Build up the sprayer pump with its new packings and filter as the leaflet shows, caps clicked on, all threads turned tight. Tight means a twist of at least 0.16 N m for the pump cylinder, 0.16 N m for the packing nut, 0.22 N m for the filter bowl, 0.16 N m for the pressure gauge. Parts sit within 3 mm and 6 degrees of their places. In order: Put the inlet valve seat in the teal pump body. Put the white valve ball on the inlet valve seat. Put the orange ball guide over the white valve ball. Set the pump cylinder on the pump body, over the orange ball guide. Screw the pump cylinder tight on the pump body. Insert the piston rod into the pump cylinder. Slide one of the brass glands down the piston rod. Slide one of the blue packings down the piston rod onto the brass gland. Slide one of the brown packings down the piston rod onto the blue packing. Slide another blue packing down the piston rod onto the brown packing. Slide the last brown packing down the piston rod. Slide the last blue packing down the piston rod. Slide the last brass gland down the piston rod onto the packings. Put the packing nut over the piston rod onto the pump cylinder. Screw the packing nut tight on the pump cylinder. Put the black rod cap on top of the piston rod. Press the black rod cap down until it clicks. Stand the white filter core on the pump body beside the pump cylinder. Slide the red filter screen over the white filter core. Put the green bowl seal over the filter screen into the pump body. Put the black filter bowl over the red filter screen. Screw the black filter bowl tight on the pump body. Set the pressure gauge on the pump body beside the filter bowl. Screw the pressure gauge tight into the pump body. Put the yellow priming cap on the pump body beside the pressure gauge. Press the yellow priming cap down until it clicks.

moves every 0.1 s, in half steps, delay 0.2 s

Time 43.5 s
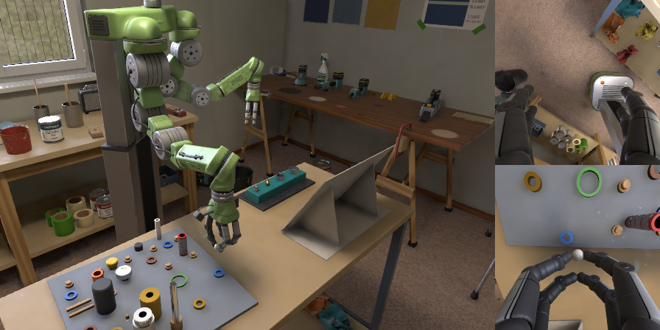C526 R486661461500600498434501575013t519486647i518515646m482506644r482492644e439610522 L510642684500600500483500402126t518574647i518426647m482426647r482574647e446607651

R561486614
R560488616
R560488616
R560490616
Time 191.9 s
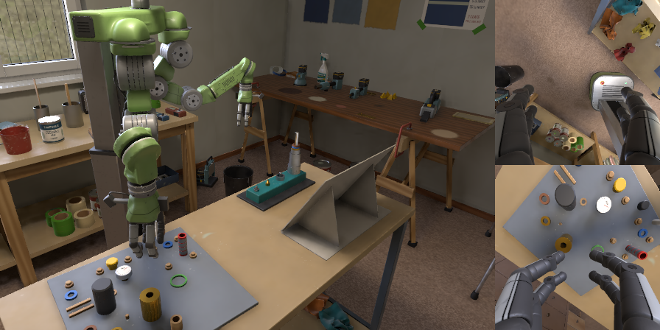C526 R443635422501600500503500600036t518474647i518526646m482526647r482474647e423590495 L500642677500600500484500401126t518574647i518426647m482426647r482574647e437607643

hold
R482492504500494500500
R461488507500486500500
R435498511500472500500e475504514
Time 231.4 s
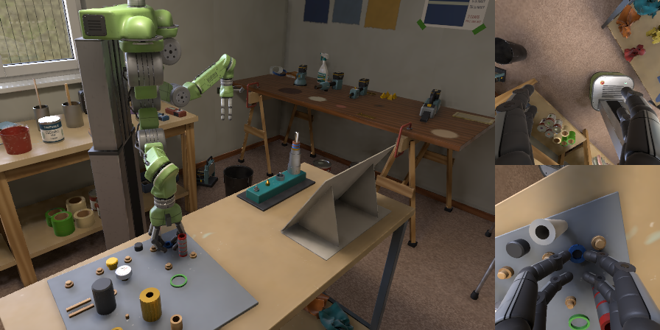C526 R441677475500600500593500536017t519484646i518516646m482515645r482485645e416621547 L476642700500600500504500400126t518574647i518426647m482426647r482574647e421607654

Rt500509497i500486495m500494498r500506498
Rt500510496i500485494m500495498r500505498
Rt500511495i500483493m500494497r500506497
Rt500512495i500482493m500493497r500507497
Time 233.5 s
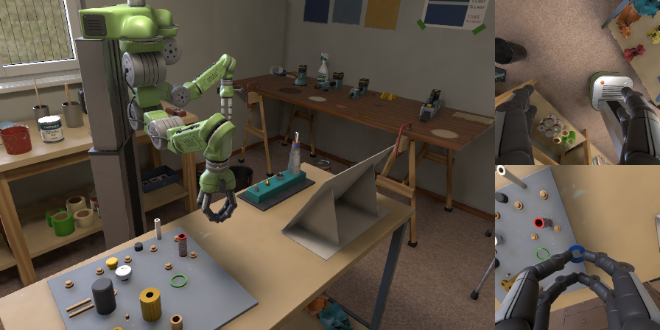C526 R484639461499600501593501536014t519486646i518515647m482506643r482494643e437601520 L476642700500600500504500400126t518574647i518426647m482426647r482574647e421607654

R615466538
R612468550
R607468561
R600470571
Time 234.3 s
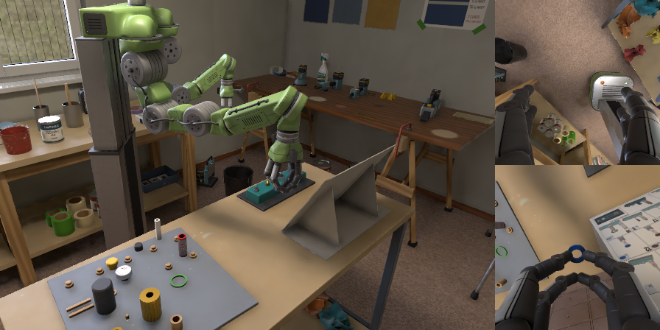C526 R527626480499600500594501535014t519486646i518515647m482506643r482494643e465588518 L476642700500600500504500400126t518574647i518426647m482426647r482574647e421607654

R565476606
R557476611
R550478615
R542480618
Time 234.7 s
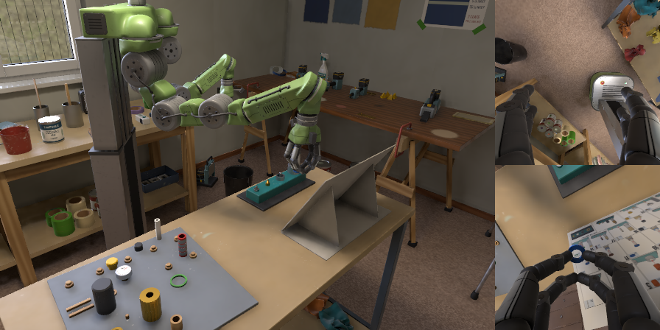C526 R545620504499600500594501535014t519486646i518515647m482506643r482494643e476584526 L476642700500600500504500400126t518574647i518426647m482426647r482574647e421607654

R534480621
R528480625
R522482622
R513484626
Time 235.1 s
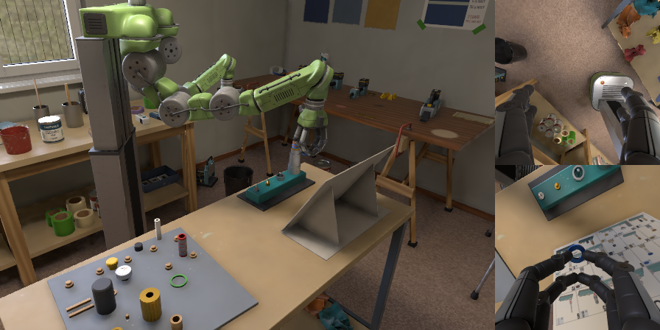C526 R554617529499600500594501535014t519486646i518515647m482506643r482494643e482581537 L476642700500600500504500400126t518574647i518426647m482426647r482574647e421607654

R507484625
R501486627
R497488624500502498500
R490492616
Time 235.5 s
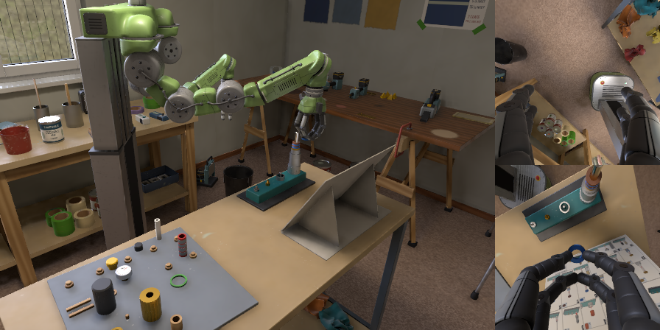C526 R557613556499600500594501535014t519486646i518515647m482506643r482494643e485579550 L476642700500600500504500400126t518574647i518426647m482426647r482574647e421607654

R487494601
R487500577502500500500
R490504549
R494504524
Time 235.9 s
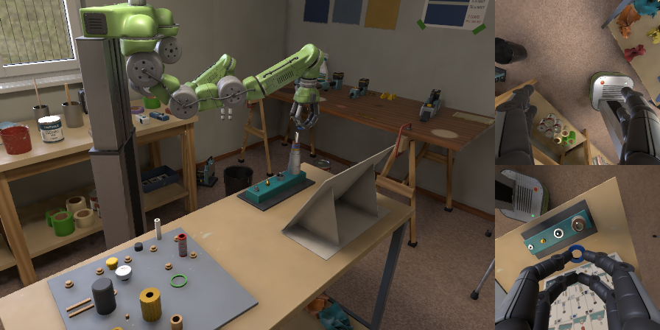C526 R556612579500600499594500534014t519486646i518515647m482506643r482494643e486577563 L476642701500600500504500400126t518574647i518426647m482426647r482574647e421607654

hold
hold
hold
hold
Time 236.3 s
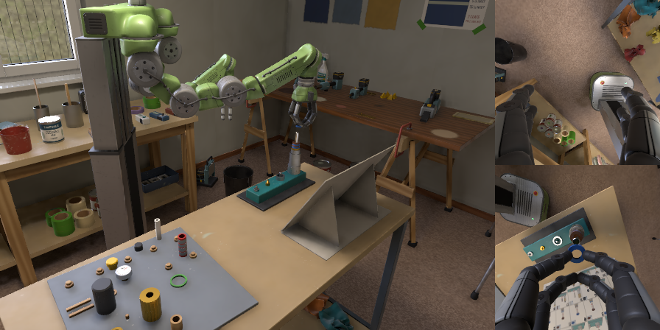C526 R555613584500600500594500534014t519486646i518515647m482506643r482494643e486578566 L476642701500600500504500400126t518574647i518426647m482426647r482574647e421607654

hold
R494498497
R494498496
hold
hold
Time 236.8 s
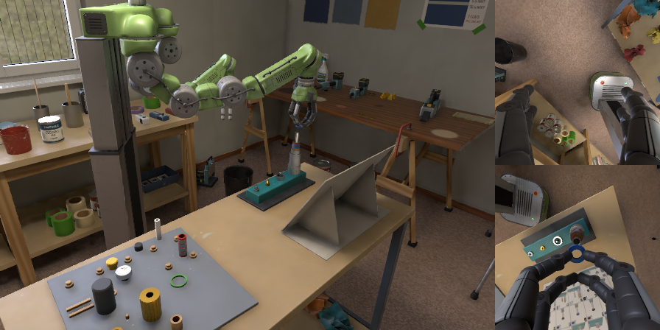C526 R555613584500600500594500534014t519486646i518515647m482506643r482494643e485578566 L476642701500600500504500400126t518574647i518426647m482426647r482574647e421607654

hold
R495506508
R493514513
R491522515
R493524511
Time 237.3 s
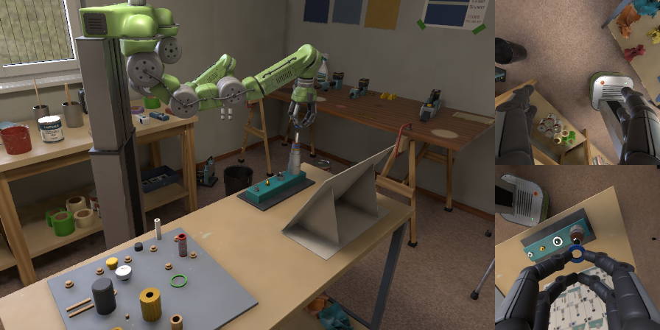C526 R555614585500600500594500534014t519486646i518515647m482506643r482494643e485579566 L476642700500600500504500400126t518574647i518426647m482426647r482574647e421607654

R496522504
R496518498
R496518498
R496520498
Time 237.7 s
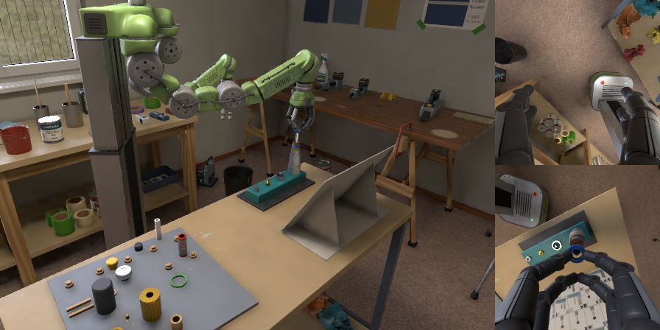C526 R554619587500600500594500534014t519486646i518515647m482506643r482494643e485583568 L476642701500600500504500400126t518574647i518426647m482426647r482574647e421607654

R498524498
R498530498
R498532498
R496532498
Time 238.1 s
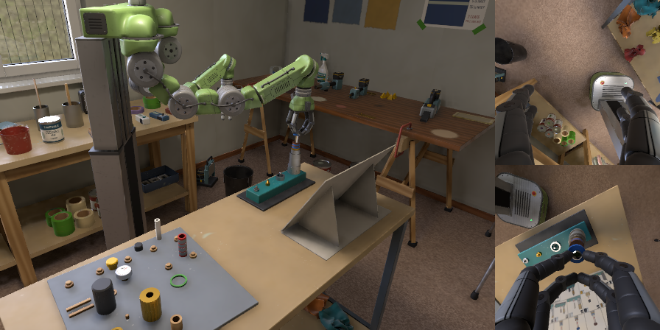C526 R554624587500600500594500534014t519486646i518515647m482506643r482494643e484587568 L476642701500600500504500400126t518574647i518426647m482426647r482574647e421607654

R496526498
R496520498
R498510498
R498504498
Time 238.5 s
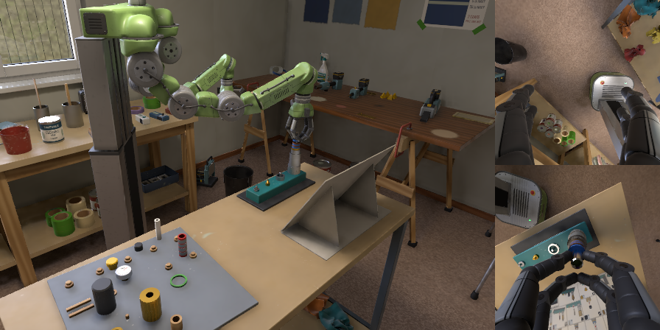C526 R554630587500600500594500534014t519486646i518515647m482506643r482494643e484592567 L476642701500600500504500400126t518574647i518426647m482426647r482574647e421607654

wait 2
Rt500512495i500482492m500493497r500507497
Rt500503498i500492497m500503501r500497501
Rt500494500i500504499m500514503r500486503
Rt500490500i500509500m500518503r500482503
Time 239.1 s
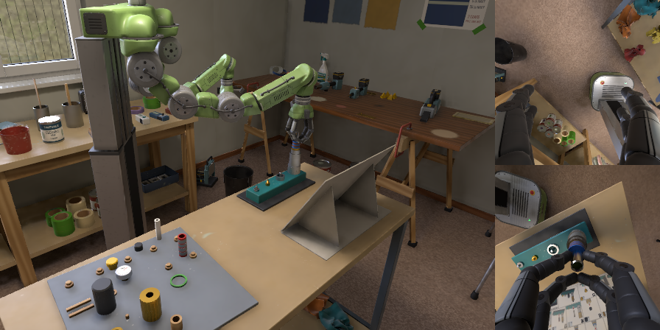C526 R554631587500600500594500534014t519486646i518515647m482506643r482494643e484593567 L476642701500600500504500400126t518574647i518426647m482426647r482574647e421607654

Rt500490501i500511501m500515503r500485503
Rt500494501i500507501
Rt500499500i500502500m500503501
hold
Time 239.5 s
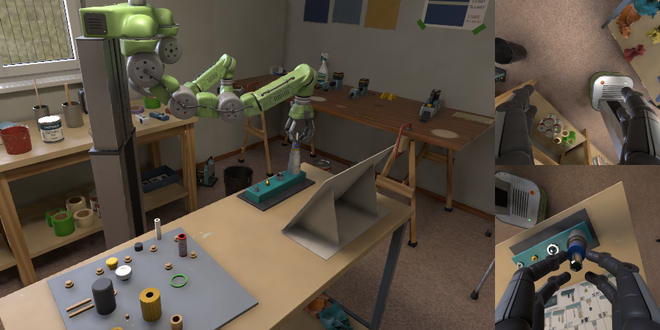C526 R554631587500600500594500534029t519477646i518522646m482521646r482479646e484593567 L476642701500600500504500400126t518574647i518426647m482426647r482574647e421607654

hold
hold
R496478498t500498500i500502500m500502500r500498500
R497456492
R499442464500506500500
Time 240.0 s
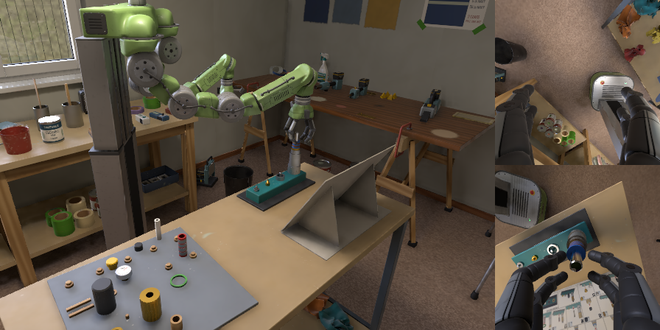C526 R554631587500600500594500534032t519476646i518524646m482524647r482476647e484593567 L476642701500600500504500400126t518574647i518426647m482426647r482574647e421607654

R500444430500514500500
R501462398500520500500
R500484378500524500500
R501502372500526500500
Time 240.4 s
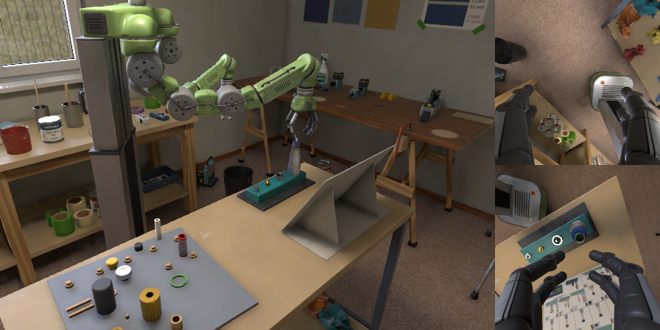C526 R555620578500600500596500528036t519474646i518526646m482526647r482474647e484586564 L476642701500600500504500400126t518574647i518426647m482426647r482574647e421607654

R501510374500526500500
R501520376500526500500
R500526380498524500500
R501532390498522500500
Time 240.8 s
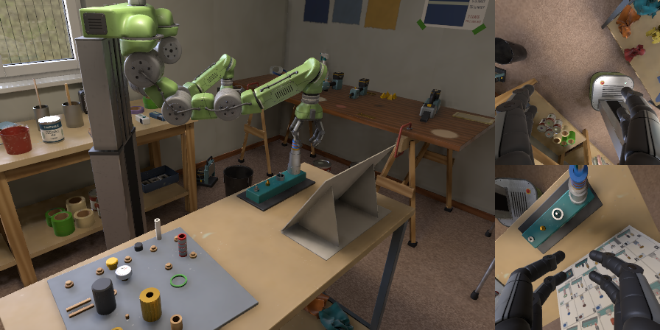C526 R555621551500600501600500509036t519474646i518526646m482526647r482474647e483586551 L476642700500600500504500400126t518574647i518426647m482426647r482574647e421607654

R500534404498520500500
R500534432500514500500
R497528460500508500500
R497516484
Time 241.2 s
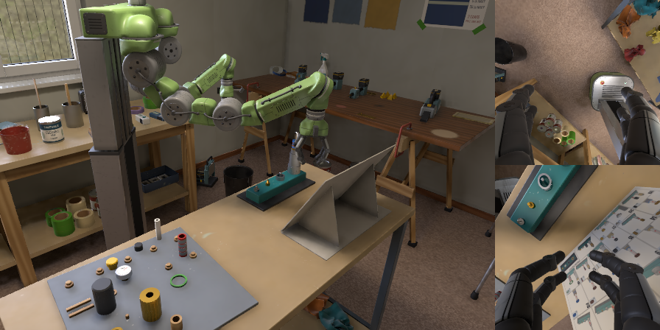C526 R556628529500600500600500494036t519474646i518526646m482526647r482474647e484591540 L476642700500600500504500400126t518574647i518426647m482426647r482574647e421607654

R496504496
hold
hold
hold
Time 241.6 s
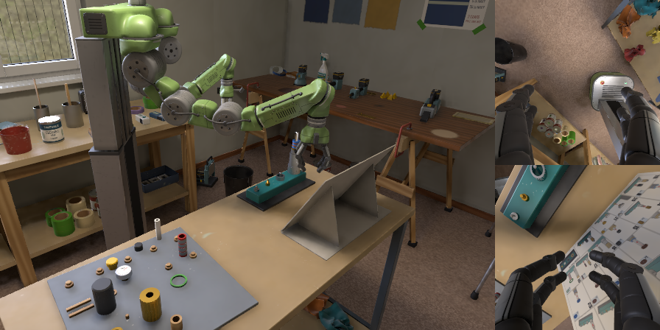C526 R556631526500600500600500492036t519474646i518526646m482526647r482474647e484594537 L476642700500600500504500400126t518574647i518426647m482426647r482574647e421607654

hold
R498498502
hold
R498498502
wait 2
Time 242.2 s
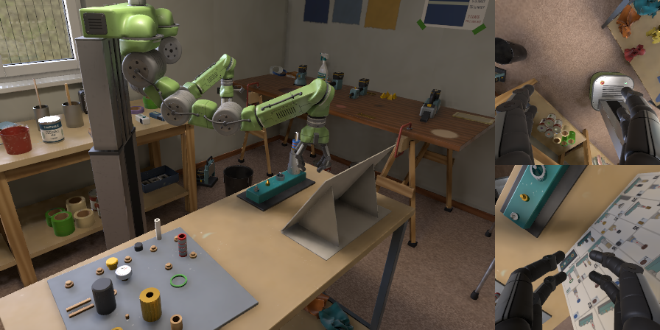C526 R556631526500600500600500492036t519474646i518526646m482526647r482474647e484594537 L476642700500600500504500400126t518574647i518426647m482426647r482574647e421607654

B500499500
B497491500
B493478500
B489467500
B489466500
B493476499
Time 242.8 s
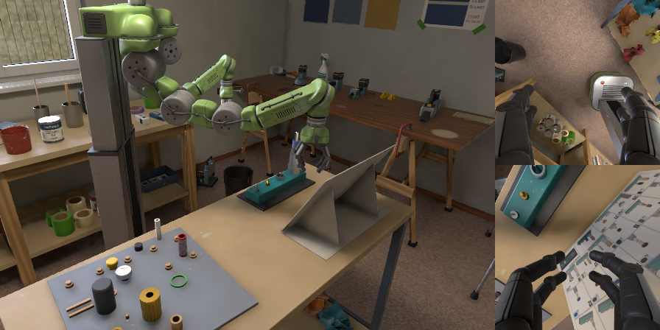C526 R556631524500600499600500492036t519474646i518526646m482526647r482474647e483594533 L476643698500600499504499400126t518574647i518426647m482426647r482574647e420607650

hold
hold
hold
hold
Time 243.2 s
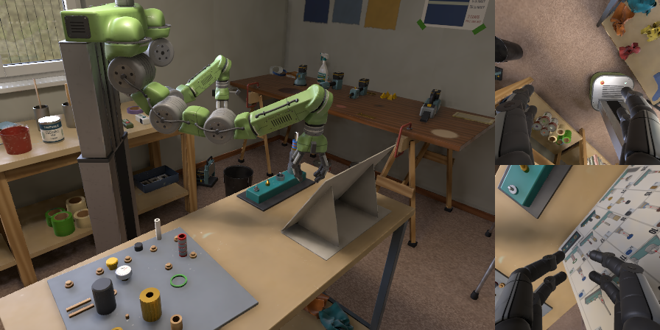C526 R551631508500600502600500491036t519474646i518526646m482526647r482474647e480594523 L472640683500600501504501400126t518574647i518426647m482426647r482574647e417607640

hold
hold
hold
hold
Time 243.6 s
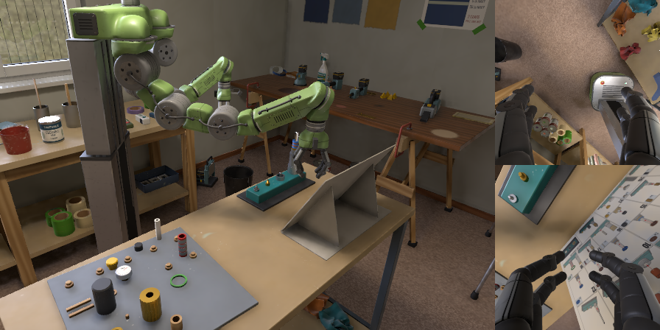C526 R553631515499600499600500492036t519474646i518526646m482526647r482474647e481594524 L473643689500600499504499400126t518574647i518426647m482426647r482574647e417607641

hold
hold
R485490493498498500500
R464486473498492500500
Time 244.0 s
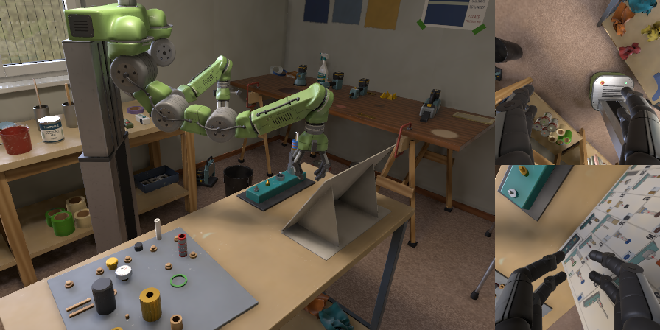C526 R552631511500600501600500491036t519474646i518526646m482526647r482474647e481594523 L472641685500600500504500400126t518574647i518426647m482426647r482574647e417607640

R440488447500480500500
R424492429500470500500
R413496418500464500500
R409500416500460502500
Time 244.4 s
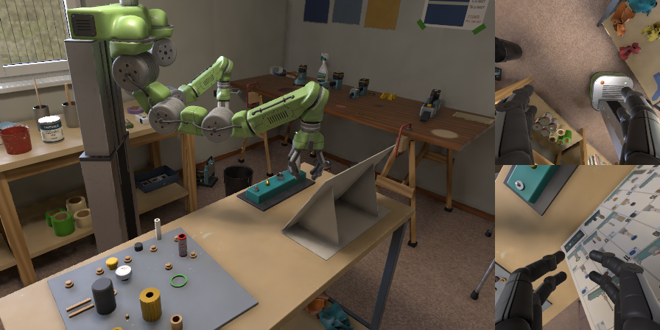C526 R547629507500600499600500499036t519474646i518526646m482526647r482474647e476594521 L473642687500600500504500400126t518574647i518426647m482426647r482574647e417607641

R405504416500460502500
R405506416500462502500
R405508414500462502500
R405510414500460502500
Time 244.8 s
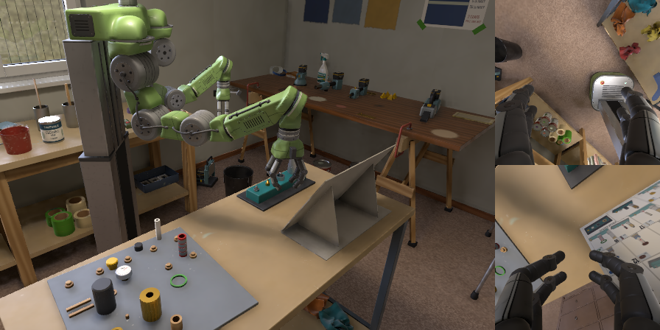C526 R528629490501600500597499526036t519474646i518526646m482526647r482474647e461595515 L473642686500600500504500400126t518574647i518426647m482426647r482574647e417607641

R405512414500462502500
R405514416500462502500
R407514416498462502500
R407514416498462502500
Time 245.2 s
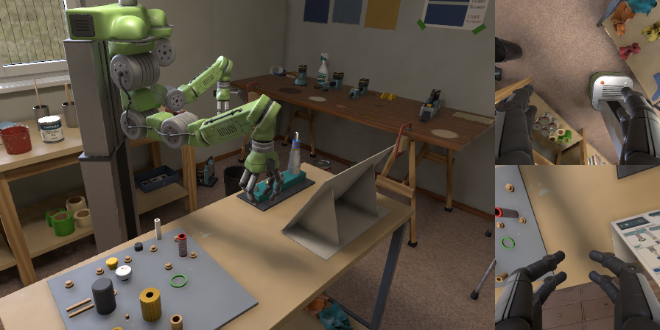C526 R509631471501600500586499551036t519474646i518526646m482526647r482474647e448595511 L473642686500600500504500400126t518574647i518426647m482426647r482574647e417607641

R407514416498464502500e460488480 Le500502500
R405516416500464502500e464490477
R407520416500464500500
R407522418498462500500
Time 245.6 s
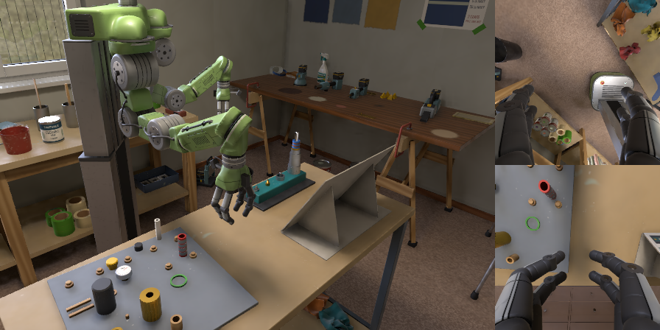C526 R492634456501600500571500570036t519474646i518526646m482526647r482474647e438595507 L473642686500600500504500400126t518574647i518426647m482426647r482574647e417607641

R407522418498462500500
R409522418498464502500
R409524418498464502500
R409528418498462500500
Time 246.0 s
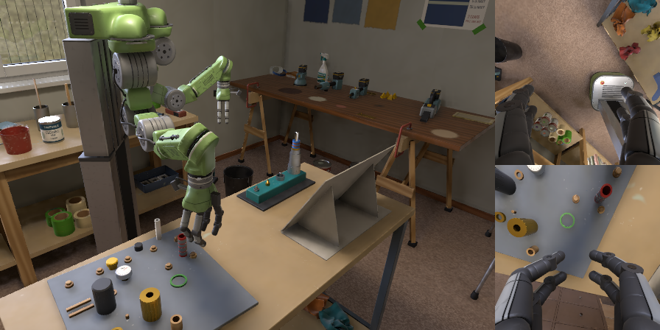C526 R470639436501600501547499588036t519474646i518526646m482526647r482474647e432594500 L473642686500600500504500400126t518574647i518426647m482426647r482574647e417607641

R408532420498462500500
R410536420498464500500
R412542422498464500500
R416550425498464500500
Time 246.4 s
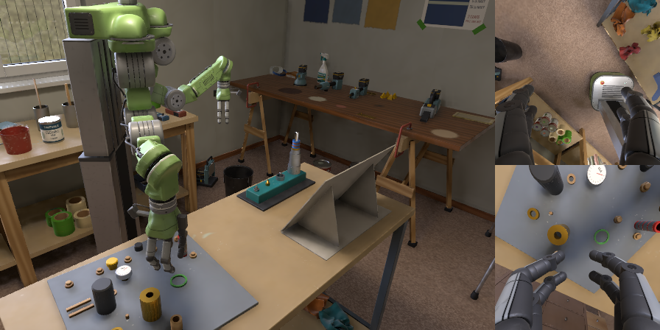C526 R451645418501600501521499598036t519474646i518526646m482526647r482474647e427594490 L473642686500600500504500400126t518574647i518426647m482426647r482574647e417607641

R427558436498468502500
R442560447498476502500
R465554467496488500500e486522473
R483542485496496500500
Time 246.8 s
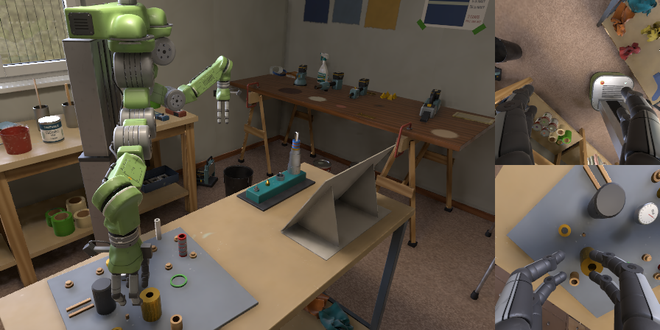C526 R434656402500600502496498600036t519474646i518526646m482526647r482474647e421593478 L473642686500600500504500400126t518574647i518426647m482426647r482574647e417607641

R494524497
R498504500
hold
hold
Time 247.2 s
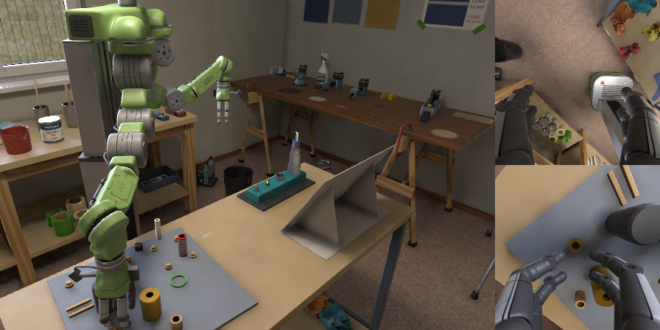C526 R429665398500600501490499599036t519474646i518526646m482526647r482474647e419596474 L472642686500600500504500400126t518574647i518426647m482426647r482574647e417607641

R500514500e502518498
R500530498e502522496
R500540498e500518496
R500538498e500512496
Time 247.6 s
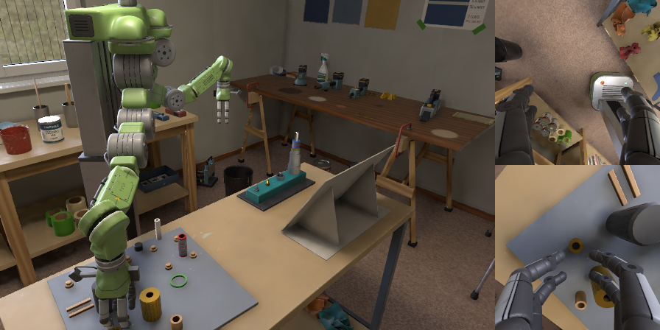C526 R429666397500600500490500600036t519474646i518526646m482526647r482474647e419598474 L473642686500600500504500400126t518574647i518426647m482426647r482574647e417607641

R500536504e500510498
R500524504e500508500
R500512502
hold
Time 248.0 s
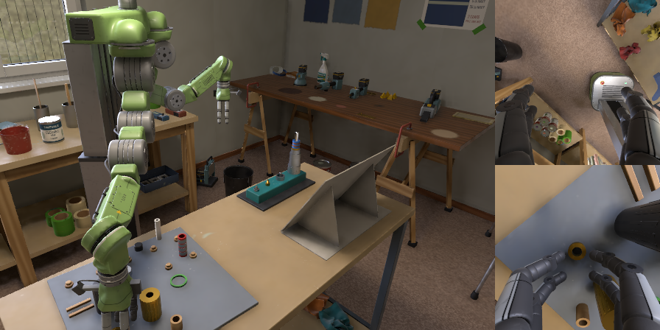C526 R429675397500600500490500600036t519474646i518526646m482526647r482474647e420601473 L473642686500600500504500400126t518574647i518426647m482426647r482574647e417607641

hold
hold
R498498502t500505500i500495500m500494500r500506500
R496498502t500511500i500489500m500488500r500512500
Rt500512500i500488500m500488500r500513500
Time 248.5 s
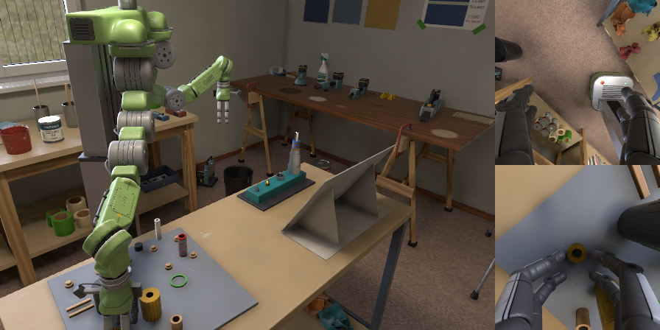C526 R430677397500600500490500600036t519474646i518526646m482526647r482474647e420601472 L473642686500600500504500400126t518574647i518426647m482426647r482574647e417607641

Rt500501500i500498500m500497499r500503499
Rt500503498i500492497m500495497r500505497
Rt500508497i500488496m500491496r500509496
Rm500491498
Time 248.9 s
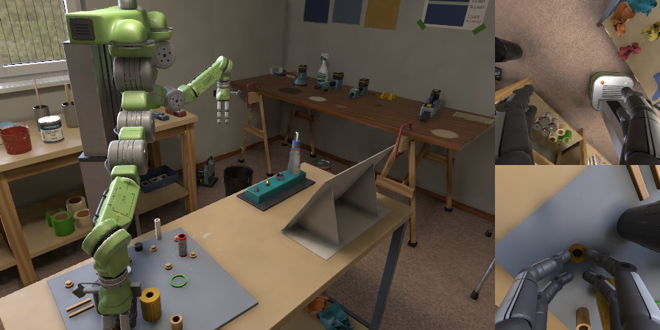C526 R429676397500600500490500600020t519483647i518519647m482515647r482485647e420601472 L473642686500600500504500400126t518574647i518426647m482426647r482574647e417607641

Ri500490497m500492498r500507498
Rt500507498i500489497m500495499r500505499
Rt500508497i500488495m500495498r500505498
Rt500509497i500486495m500494498r500506498
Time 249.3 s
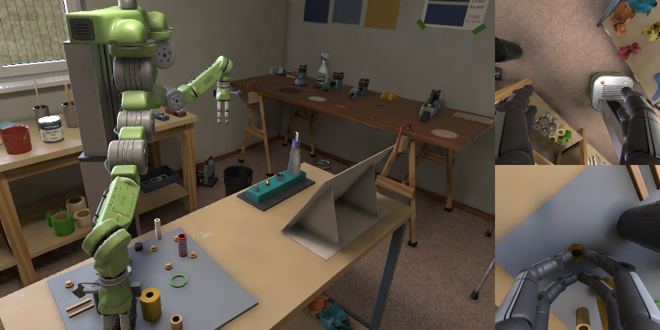C526 R429676397500600500490500600015t519485646i518516646m482507644r482494643e420601472 L473642686500600500504500400126t518574647i518426647m482426647r482574647e417607641

Rt500510496i500485494m500493497r500507497
Rt500511496i500484494m500492497r500508497
Rt500512495i500482493m500491496r500509496
Rt500513495i500481492m500490495r500510495
hold
R498490502
R498468502
R506438503
R515414507
R541408518500502500500
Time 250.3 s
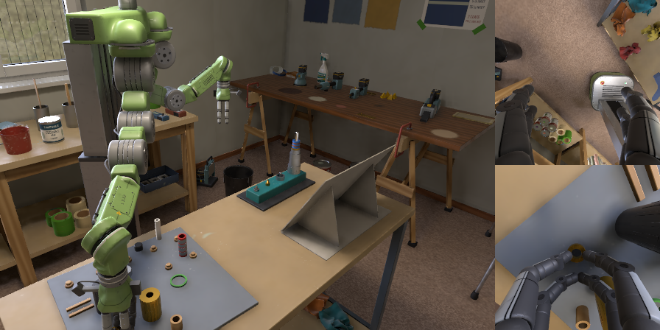C526 R429674397500600500490500600015t519485646i518515646m482506643r482494643e419601473 L473642686500600500504500400126t518574647i518426647m482426647r482574647e417607641

R572414528500508500500
R595428540500512500500
R606440547502514500500
R610446552502516500500
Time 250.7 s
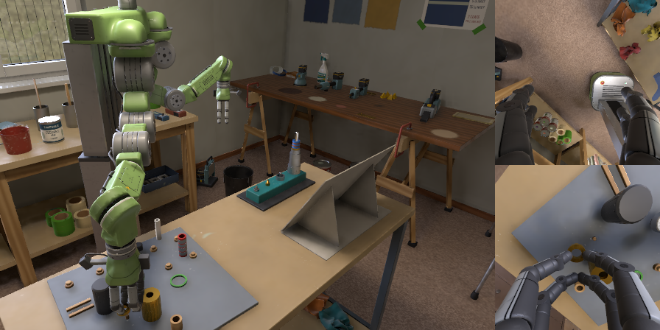C526 R437656400500600499493501600015t519485646i518515646m482506643r482495643e423596476 L472642686500600500504500400126t518574647i518426647m482426647r482574647e417607641

R610452556502516500500
R609458563502514500500
R607460567502514498500
R604462571500514498500
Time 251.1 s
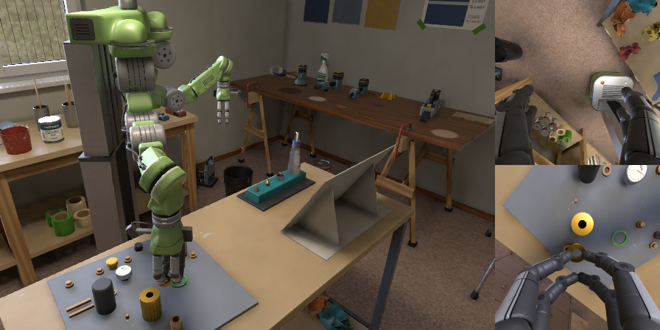C526 R460645410500600499504501600015t519485646i518515646m482506643r482494643e432593482 L473642686500600500504500400126t518574647i518426647m482426647r482574647e417607641

R600466575500514500500
R598468579500514500500e541486532
R596466580500512498500e541484532
R593470586502512498500e541488532
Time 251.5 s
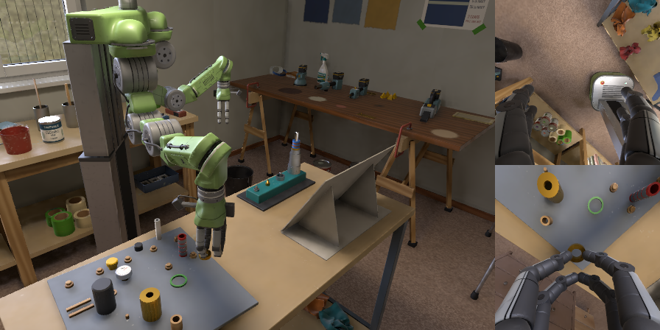C526 R483638425500600499514501599014t519485646i518515646m482506643r482494643e442592488 L473642686500600500504500400126t518574647i518426647m482426647r482574647e417607641

R591472590502514498500e541490532
R589472592502514500500
R584472595500512500500
R580474599500512498500
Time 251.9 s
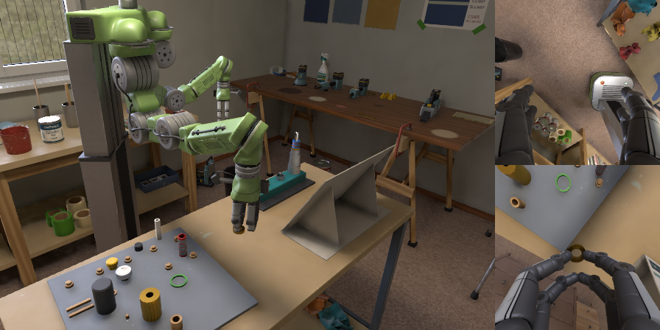C526 R500633440500600499522501598014t519485646i518515646m482506643r482495643e450589496 L473642686500600500504500400126t518574647i518426647m482426647r482574647e417607641

R578474601500512498500
R574474603502514500500
R571476606502514500500e539476541 Le502502500
R567478610500512498500e536480545
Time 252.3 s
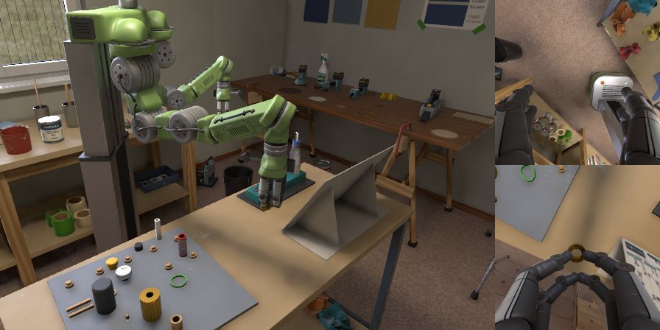C526 R518627460500600499531501595014t519485646i518515646m482506643r482494643e459587504 L473642686500600500504500400126t518574647i518426647m482426647r482574647e417607641

R563478612500512498500e536486545
R559478613502512498500
R556478615502514498500
R550480619500514500500
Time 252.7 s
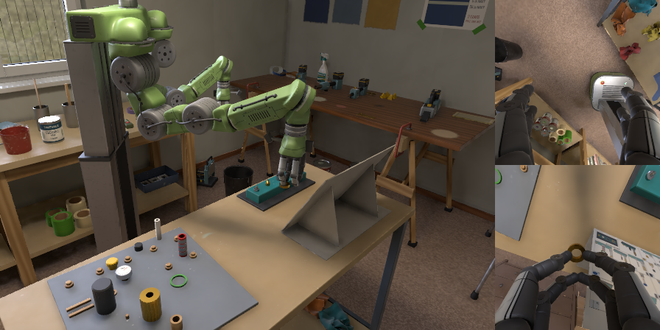C526 R535622486500600499541501591014t519485646i518515646m482506643r482494643e467583513 L473642686500600500504500400126t518574647i518426647m482426647r482574647e417607641

R546480620500512500500
R542480620500512498500
R538480622502512498500
R534482623502514498500
